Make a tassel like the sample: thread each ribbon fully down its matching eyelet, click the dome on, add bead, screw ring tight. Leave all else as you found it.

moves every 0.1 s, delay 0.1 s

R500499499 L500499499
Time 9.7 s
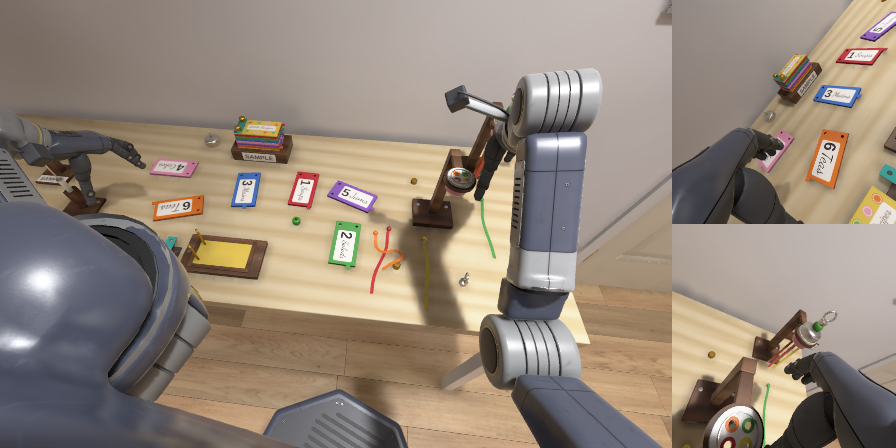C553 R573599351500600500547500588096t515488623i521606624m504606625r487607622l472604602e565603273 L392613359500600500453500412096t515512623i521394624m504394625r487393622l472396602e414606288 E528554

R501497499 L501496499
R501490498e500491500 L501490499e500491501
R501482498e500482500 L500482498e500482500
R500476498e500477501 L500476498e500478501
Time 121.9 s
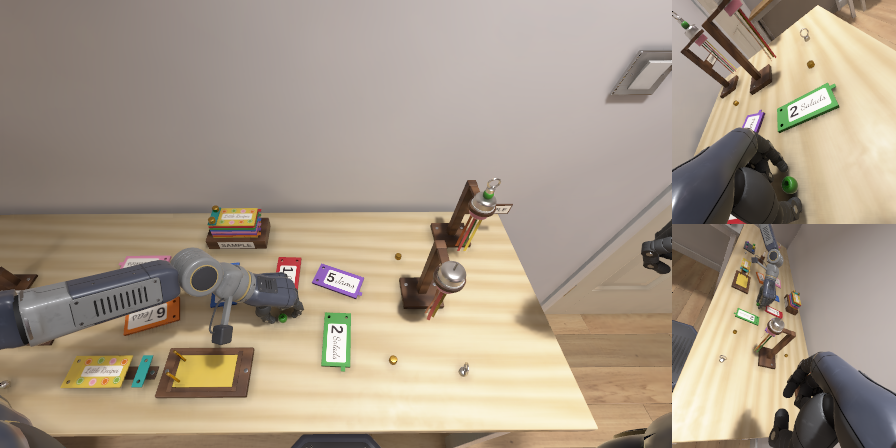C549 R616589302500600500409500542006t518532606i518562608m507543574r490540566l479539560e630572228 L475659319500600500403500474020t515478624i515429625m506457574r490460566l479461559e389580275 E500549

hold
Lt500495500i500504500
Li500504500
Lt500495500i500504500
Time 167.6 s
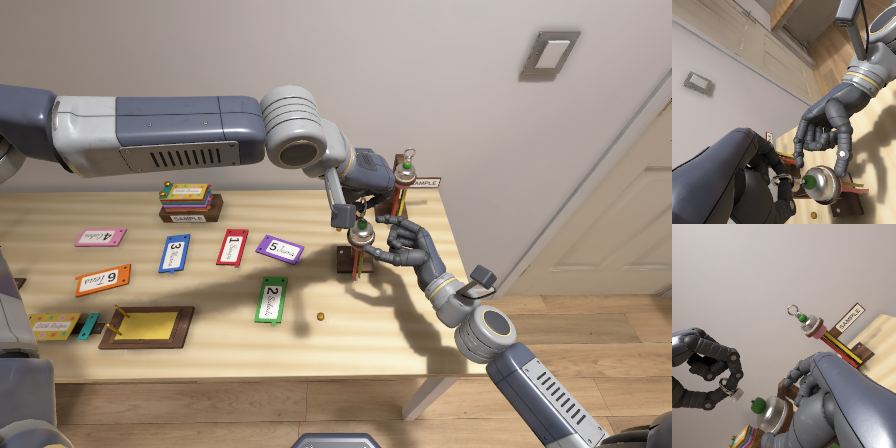C549 R522612338407500537537500593038t515510624i515583625m507543574r490540566l479539560e598620228 L516597341491597524406500466000t517462607i519450608m507455563r490457556l478458551e420534303 E500549

R492500502
Lt503486490i503513490m500499499
Rt500504500i500495500 Lt502490493i502509493
Lt502492495i502507495
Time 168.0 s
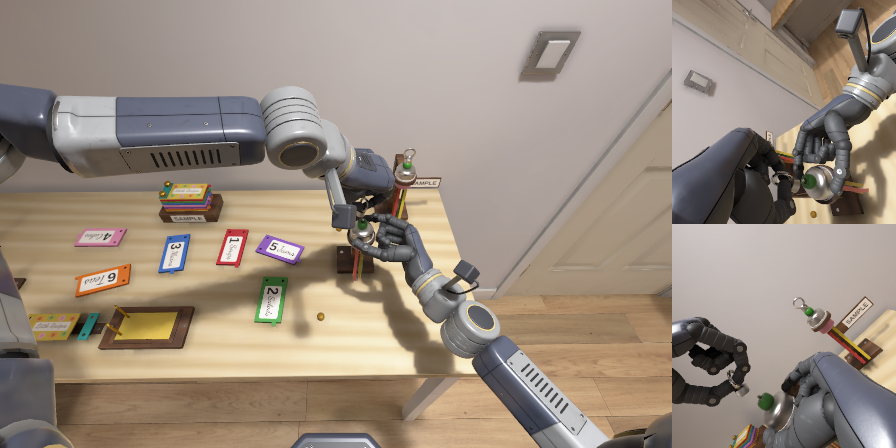C549 R518612340407500537537500593030t515515625i515578625m507543574r490540566l479539560e597621231 L516597341491597524406500465000t517462606i519449609m507455563r490457556l478458551e420534303 E500549

Rt500503500i500496500
Rt500499500i500496500
Ri500496500 Lt501492497i502506496
Rt500508499i500494499m500500499r500500499l500500499 Lt501491495i502508494
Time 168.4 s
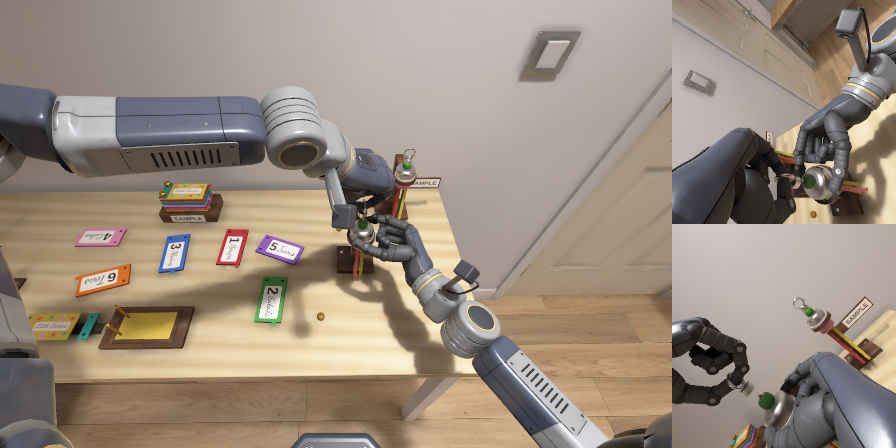C549 R518612340407500537537500593026t515517625i515573625m507543574r490540566l479539560e597621231 L516597341491597524406500465000t518460605i519451607m507454562r490457556l478458551e420534303 E500549

Rt502522496i502484496m500500497r500500497l500500497 Lt501489494i502509493
Rt503532491i504474491l501500497 Lt502488493i503511492
Rt503532491i504472491m500500497r500500497 Lt502487492i503512491
Rt503532490i504470490m500500497r500500497l501501497 Lt502485492i503513490
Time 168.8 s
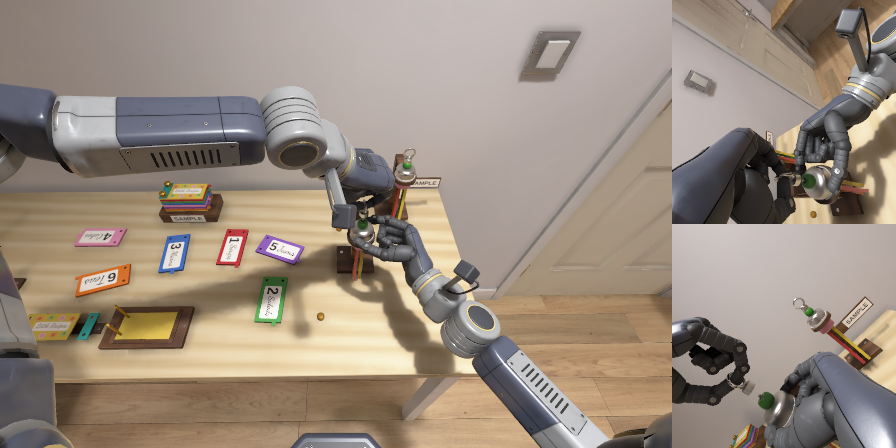C549 R518612340407500537537500593023t515519624i516571625m507544572r490540564l479539557e597621231 L516597341491597524406500465000t518460605i519450607m507454562r490457556l478458551e420534303 E500549

Rm500500497 Lt502484491i503514489
Rm500500497r500500497l500500498
Rm500500497r500500497l500500498
hold
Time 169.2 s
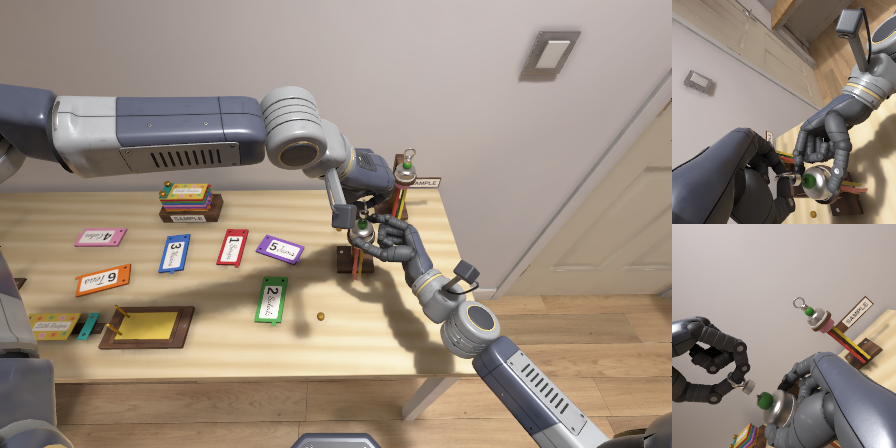C549 R518612340407500536536500593022t515520624i520571625m507544568r490540561l479540555e597621232 L516597341491597524406500465000t518459605i520450608m507454562r490457556l478458551e420534303 E500549

R500499500t504532490m500500497r500501498l500501498
hold
hold
Rm500501498r500501499l500501499
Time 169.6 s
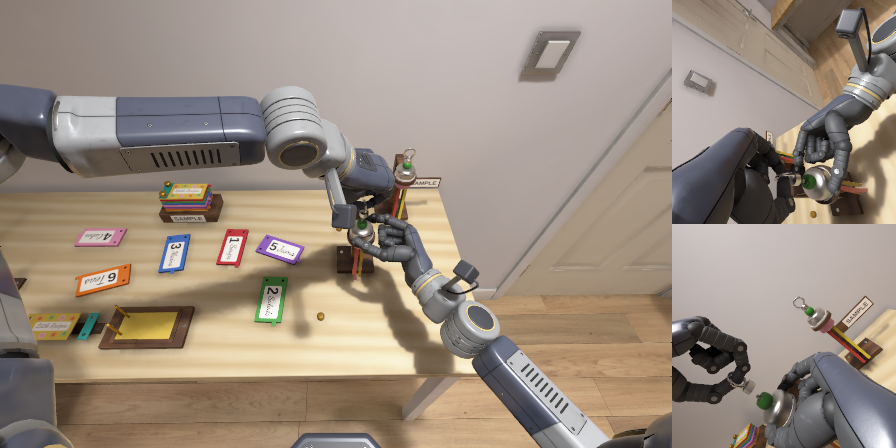C549 R518612340407500536536501593022t515520624i520571626m507544565r490541558l479541552e597621232 L516597341491597524406500465000t518459606i520450608m507454562r490457556l478458551e420534303 E500549

hold
hold
Rt505532490r499501499
hold
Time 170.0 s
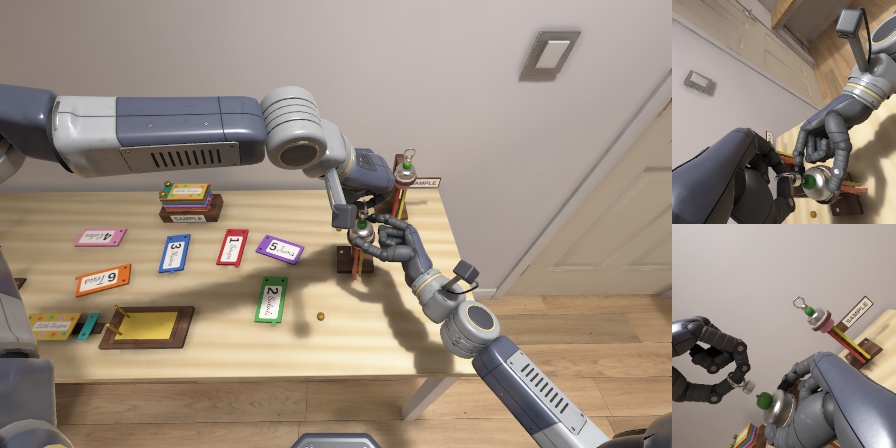C549 R518612340407500536536501593023t515520624i520571626m507545563r490541557l478542551e597621232 L516597341491597524406500465000t518459606i520450608m507454562r490457556l478458551e420534303 E500549

hold
hold
R500500499
R500501499t505532490r500501499
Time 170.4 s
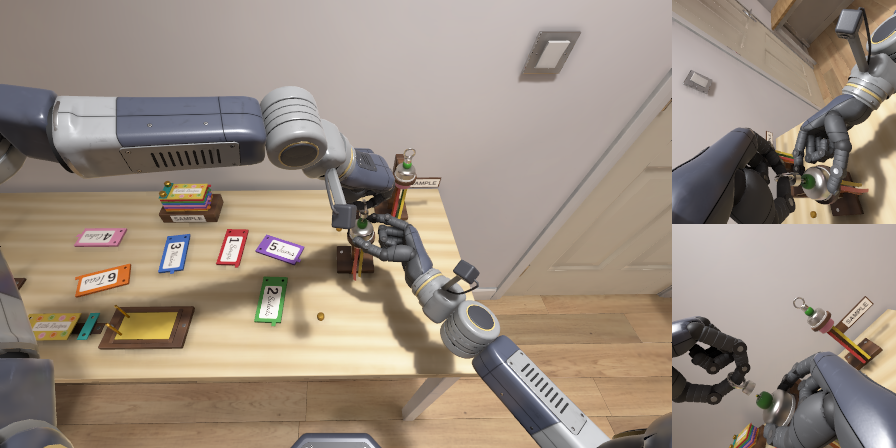C549 R518612340407500537537501593023t517520624i520571626m507545563r490542556l478542551e597621232 L516597341491597524406500465000t518459606i520450608m507454562r490457556l478458551e420534303 E500549

R500502499
R500502500
hold
hold
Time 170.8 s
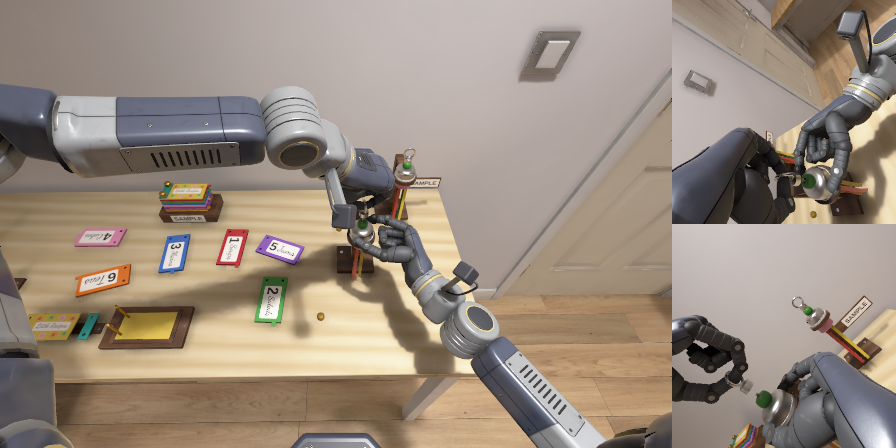C549 R518613340407500537537500593023t519520624i520571626m507545563r490543556l478542551e596621231 L516597341491597524406500465000t518459606i520450608m507454562r490457556l478458551e420534303 E500549

L500502498
L500505498
L499506498i503514489
L499505499t502486491
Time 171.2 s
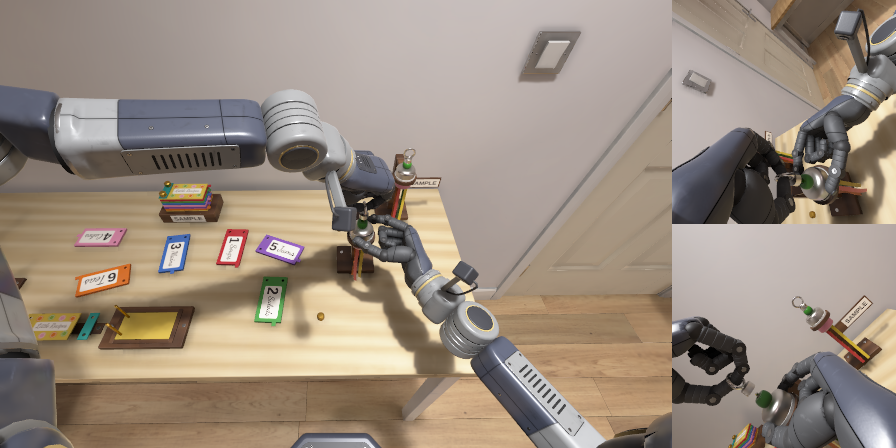C549 R518613340407500537537500593023t519520624i520571626m507545563r490543556l478542551e596621231 L516599341491597524406500465000t518459606i520450608m507454562r490457556l478458551e421534303 E500549

L500504499i503513490
L500504500
L500504500
L501505500e502499501
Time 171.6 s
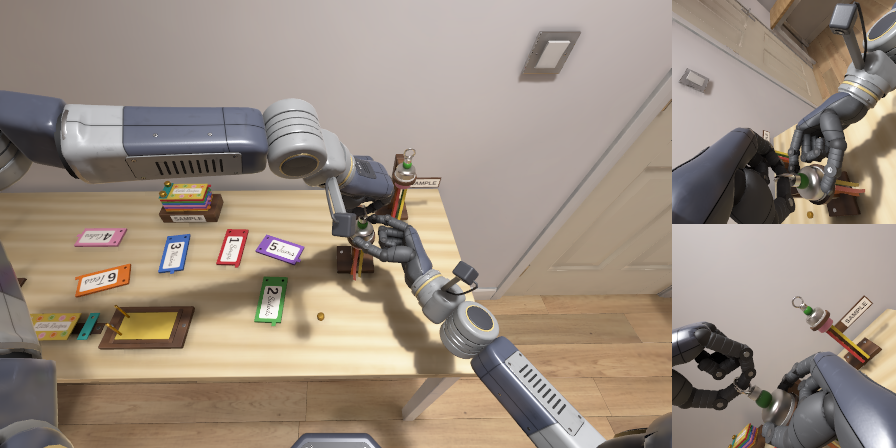C549 R518613340407500537537500593023t519520624i520571626m507545563r490543556l478542551e596621231 L516601341491597524406500465000t517459605i519450608m507454562r490457556l478458551e421536304 E500549

Le503499501
hold
hold
hold
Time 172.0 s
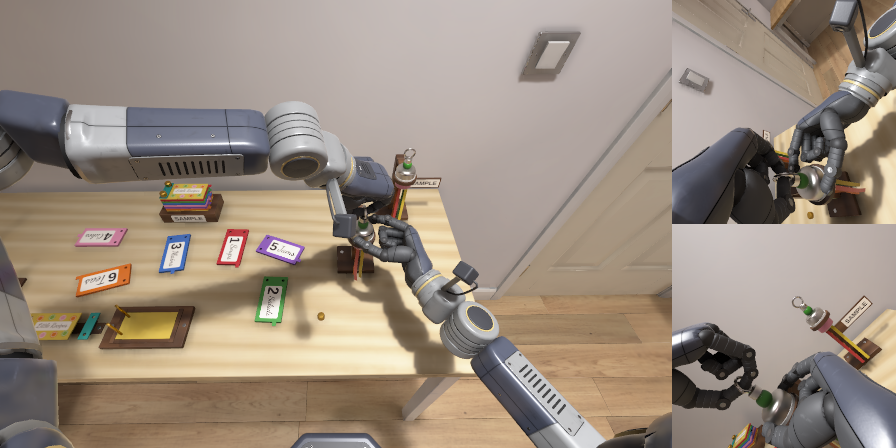C549 R518613340407500537537500593023t519520624i520571626m507545563r490543556l478542551e596621231 L516601342491597524406501465000t518460605i519450607m507454562r490457556l478458551e421535304 E500549

hold
Lt502488493i503511492m500500499r500499499l500500499
L500504499498500500500t501493496i501506495m500499497r500499498l500499498
L501504499496500499500t501499499i501501498
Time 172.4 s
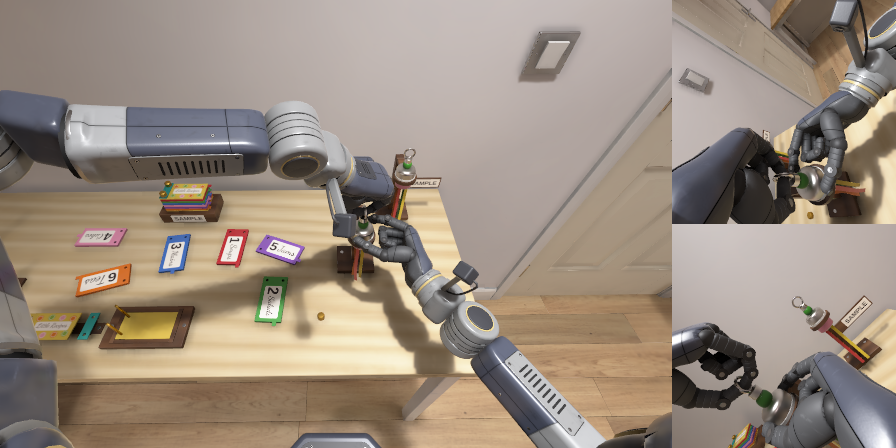C549 R518613340407500537537500593023t519520624i520571626m507545563r490543556l478542551e596621231 L516601342491597524406500465000t518460605i520450607m507454562r490456555l478458550e421535304 E500549

L501504499493500498500t500501500i500499500m500501501r500501500l501501501
L500503498491501497500t500498499i499504498m500502505r500501503l501502503
Rt504531490i499469488 L499503498491500497500t501492497i500507496m500502505r500502504l501502504
L500503498491500497500t502486493i502512492r500501502l501501502
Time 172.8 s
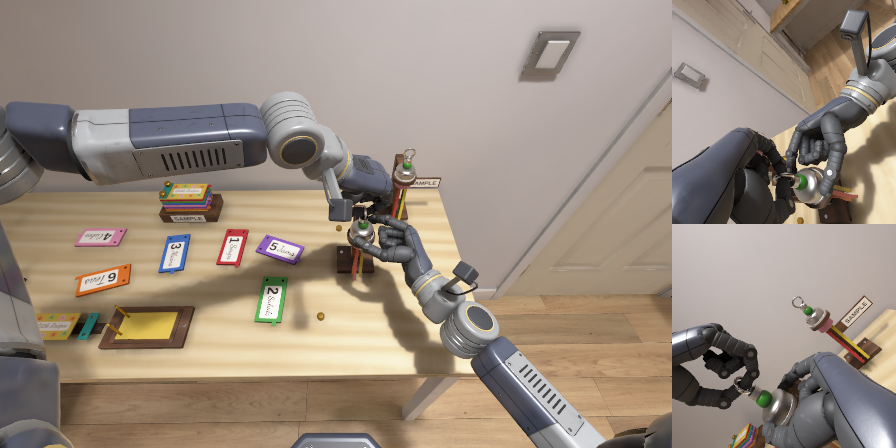C549 R518613340407500537537500593023t519520624i520571626m507545563r490543556l478542551e596621231 L516602342495599514406500465000t517460604i520450606m507455563r490457556l478459551e420539305 E500549

R500500499i502470489 L501502497491500497500m500499500
Rt505532490i505472490 L500503497492500497500i503514491m500499499r500499499l500499499
L500503498494506498500t503486493i503513492m500499498r500499498
L500503497497517500500i503515491l500499499e505517505
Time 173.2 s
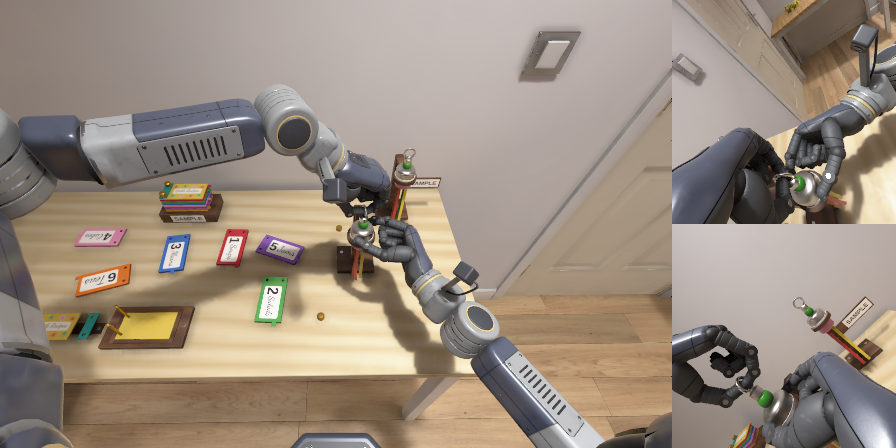C549 R518613340407500537537500593023t519520624i514571625m507545563r490543556l478542551e596621231 L516602341500600502406501466000t517460604i520450607m507455564r490457557l478459552e419545306 E500549

Rt503531490i505471490 L501503498499529501500i503514490
L501503498500539501500
L501503497500535500500
L500503497500518500500e515523506
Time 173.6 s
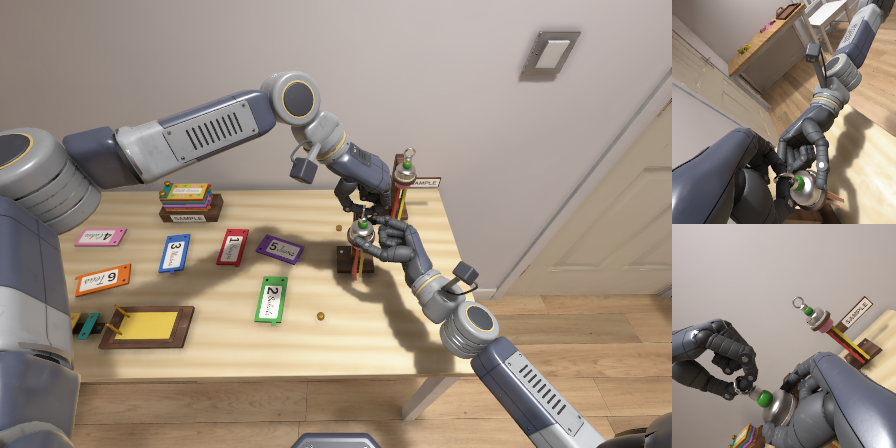C549 R518613340407500537537500593023t519520624i517571625m507545563r490543556l478542551e596621231 L517602341500600500401500511000t517460605i520451607m507455563r490457556l478458551e423555309 E500549

Le508527502
Le505525500
Rt502532490i503470489 L499503498500505500500e509521501
L500503498500522501500t502491495i502507494m500501503r500501502l500501501e524513506
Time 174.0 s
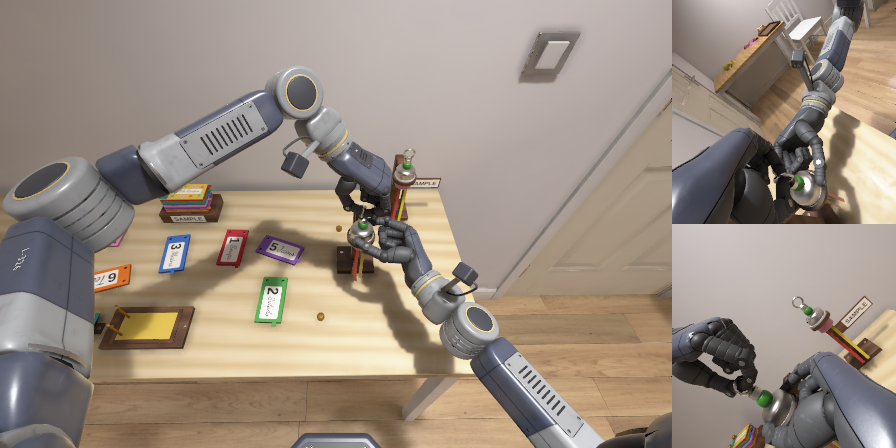C549 R518613340407500537537500593023t519520624i517571625m507545563r490543556l478542551e596621231 L517602341501600500402500521000t517460605i520451607m507455563r490457556l478458551e427565310 E500549

L500503498500538501500t501500499i499497498m500503505r500502506l501502505
L500503498500543501500t501506502i499490501m500500507r500501506
L500502497500540500500m500500505r500501504l500501503e541489507
L500501497500532500500i498491503r500500502l500500502
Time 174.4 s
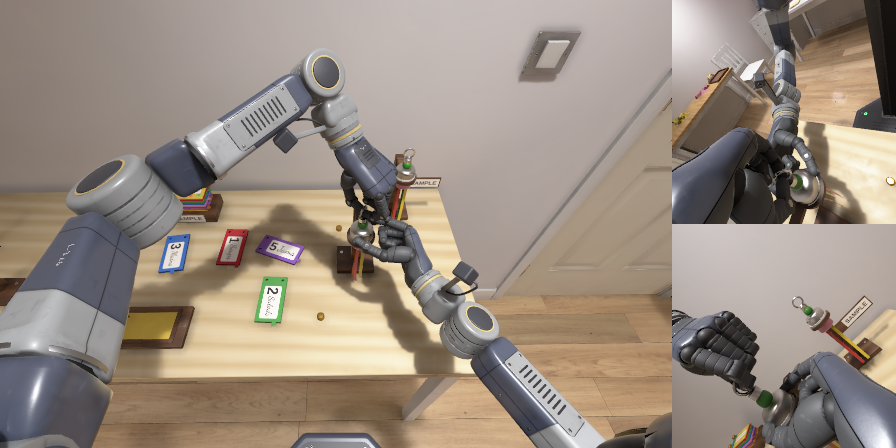C549 R518613340407500537537500593023t519520624i517571625m507545563r490543556l478542551e596621231 L517602341500600500426500568000t517462605i519446605m507456569r490459562l479460556e441567313 E500549

Rt501532490 L499500497500522500500i498492503m499500502r500500502
L499497498500501500500t500501500i499497501m499500502l500500502
L499494499500479500500i500501500m500500502r500500502
L498492500500463500500m500500502l500500502
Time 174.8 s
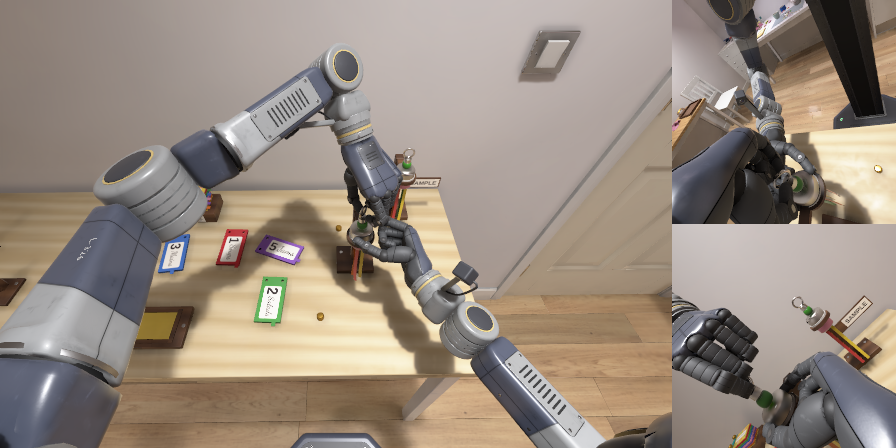C549 R517613340407500537537500593023t518520624i517571625m507545563r490543556l478542551e596621231 L517602340500600500438500578004t518466607i518438608m506456572r490459564l478460558e449564314 E500549

L498491500500454500500m500500502
L498491500500449500500m500500502r500501501e454505489
L499492500500447499500l501501501e457497488
L499494499500449499500
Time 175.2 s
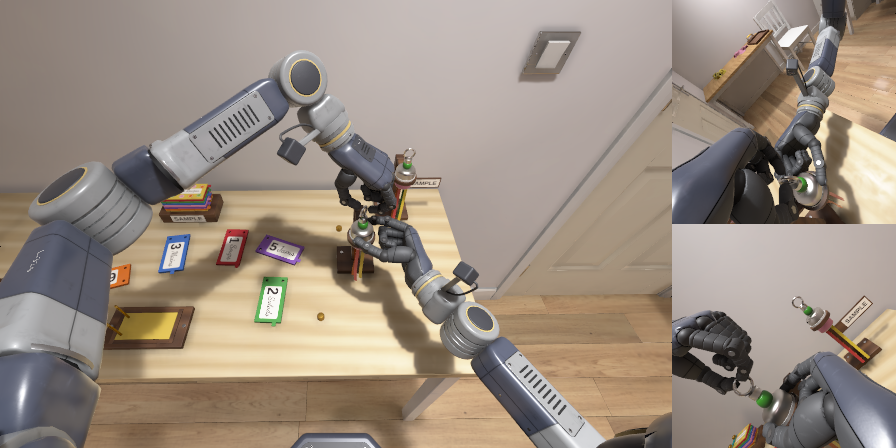C549 R518613340407500537537500593023t518520624i517571625m507545563r490543556l478542551e596621231 L517599341499600500402499518003t518466607i518439608m506457574r490460566l478460559e431568311 E500549

L499496498500453499500
Rt500531491 L499498498500456499500
L500499498500457500500e495470499
L500499498499457500500
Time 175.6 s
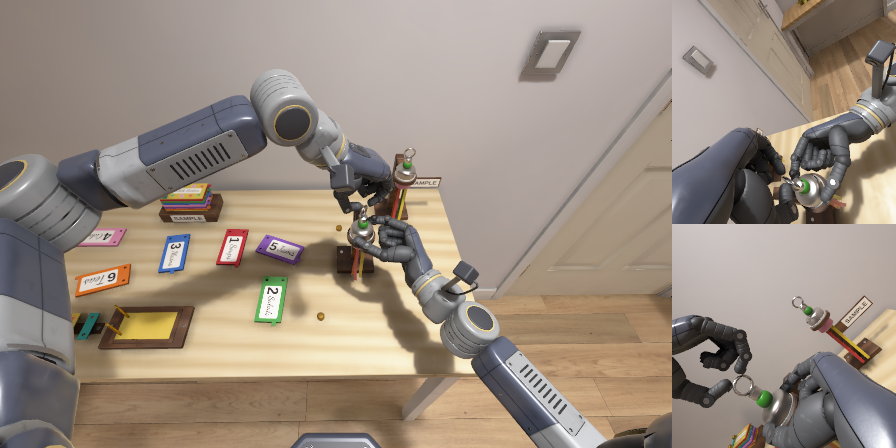C549 R518613340407500537537500593023t518520624i517571625m507545563r490543556l478542551e597621231 L516597341500600500414500449003t518466607i518440608m506457574r490460566l479461560e420562307 E500549

L500499498499456499500e514472505
L499500499500454499500
L499500499500451500500
L500500498500446500500e548486512
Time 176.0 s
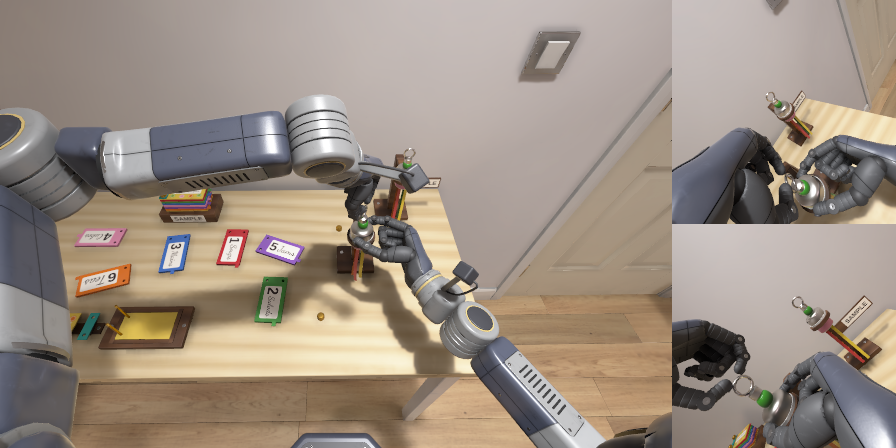C549 R518613340407500537537500593023t518520624i517571625m507545563r490543556l478542551e596621231 L516598341500600500465500406003t517466606i518440608m506457574r490460566l479461560e425550309 E500549

L500500498500445500500
L500499498500447500500e553493506
L500501497499450501500e550480499
L500502496499455501500e545471493
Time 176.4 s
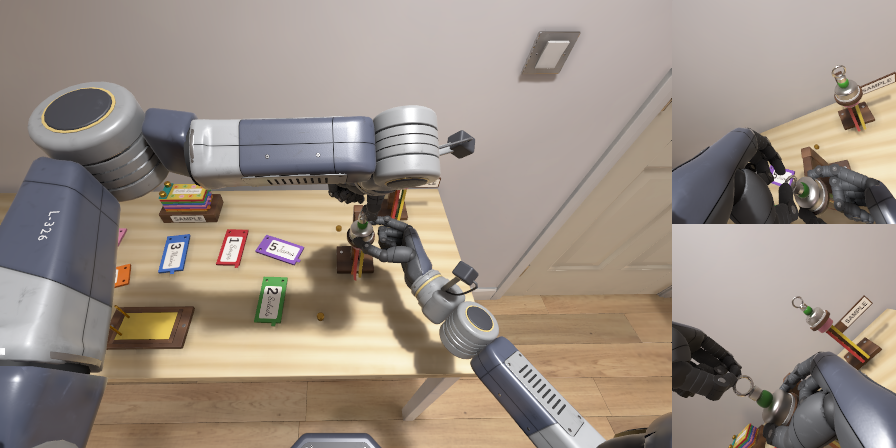C549 R518613340407500537537501593023t518520624i517571625m507545563r490543556l478542551e596621231 L515598340501600500544500410003t517466606i518440608m506457574r490460566l479461560e446545313 E500549

L500502497500461500500t500496500i501506500e537481493
L499504498500468500500e528491494
L499507499i501506500e516494496
L499508499500507500500t500498500i500505499e498496499
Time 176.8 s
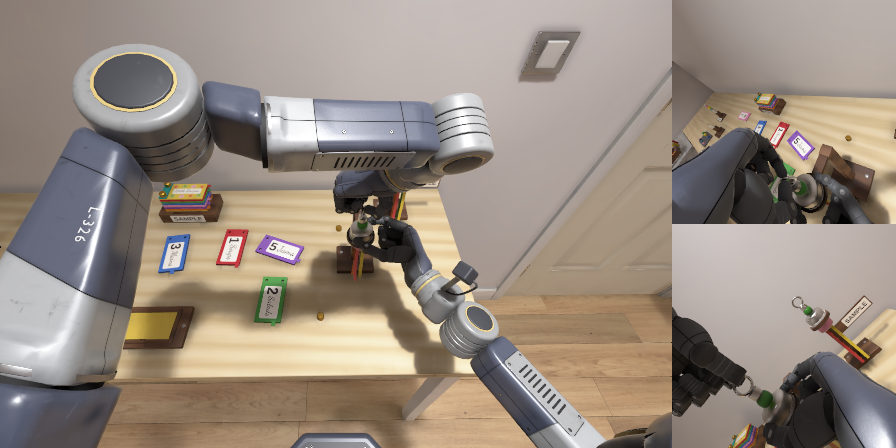C549 R517613340407500537537501593023t518520624i517571625m507545563r490543556l478542551e596621231 L516599340500600500584500446000t517463606i519445608m506457574r490460566l479461560e463536310 E500549

L499508500500526500500i500504499e481495501
L498507500500540500500t500498500e467496502
L499504500499549499500t500496500
L501504500499554500500t500496500
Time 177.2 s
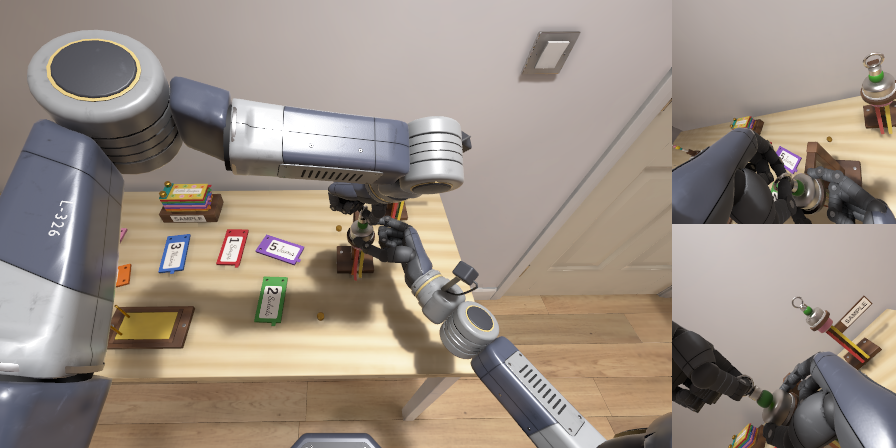C549 R518613340407500537537500593023t518520624i517571625m507545563r490543556l478542551e596621231 L515602341500600500552500415000t518461606i519448607m506457574r490460566l479461560e456534311 E500549

L501504499500556500500t500498500i500499501e447501495
L500504499500556500500t500497498i500503499m500500499r500500499l500500499e446506492
Rt499531491 L500504499499553500500m500500498r500500498l500500498e451512491
L500503499500547500500m500500497r500500497l500500498e461516492
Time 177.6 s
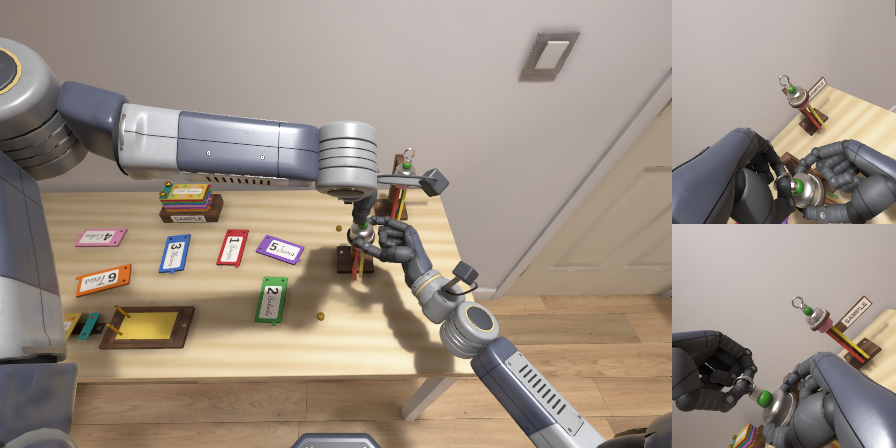C549 R518613340407500537537500593023t518520624i517571625m507545563r490543556l478542551e596621231 L516602341500600500472500404000t518460606i519448606m506456574r490460565l479461559e434534308 E500549

L500503499500542500500m500500497l500499498
L500503499500540500500r500499499
L499503499500539499500
L499503499500538499500l500500499
